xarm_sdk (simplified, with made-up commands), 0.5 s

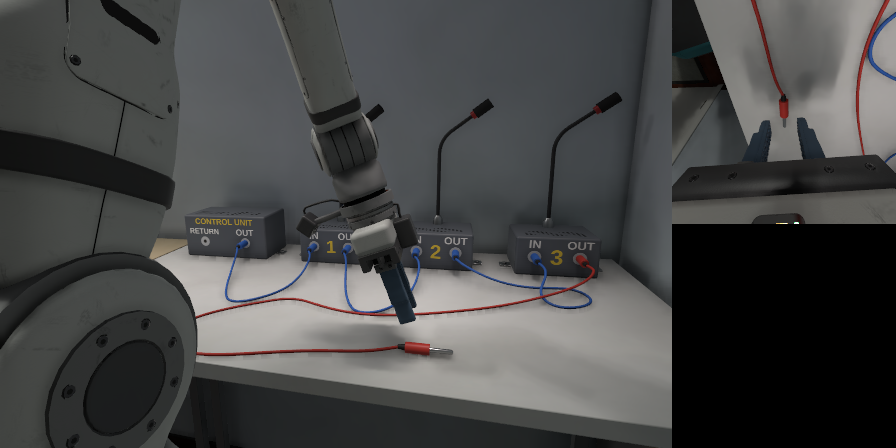R 376 -223 66, -8 -34 -94, 98 -18 -1, 32. Camera -120 -154 288, 98 4 -22, 3 -100 -3
arm.set_servo_cartesian([375.7, -222.7, 66.3, -179.1, 20.2, 79.8])
arm.set_gripper_position(250)

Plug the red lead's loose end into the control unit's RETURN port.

arm.set_servo_cartesian([373.0, -237.5, 16.6, -179.1, 20.1, 76.7])
